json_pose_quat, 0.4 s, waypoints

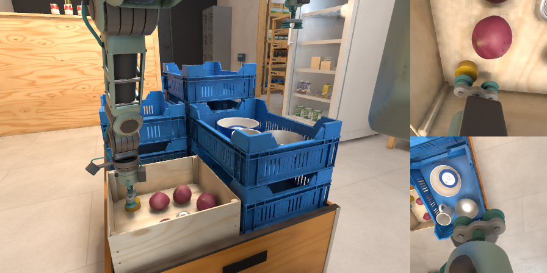R 624 -215 895, 0 0 -100, 0 -100 0, 40. L 602 326 426, -1 1 -100, -99 17 1, 40. Camera 4 342 816, 87 -36 -33, -39 -92 -1
{"right": {"position": [0.624, -0.215, 0.895], "rotation": [0.000, -1.000, 0.000, 0.000], "gripper": 0.040}, "left": {"position": [0.602, 0.326, 0.426], "rotation": [0.000, -0.645, 0.764, 0.006], "gripper": 0.040}}

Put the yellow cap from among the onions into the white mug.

{"left": {"position": [0.602, 0.325, 0.405], "rotation": [0.002, -0.645, 0.764, 0.005]}}
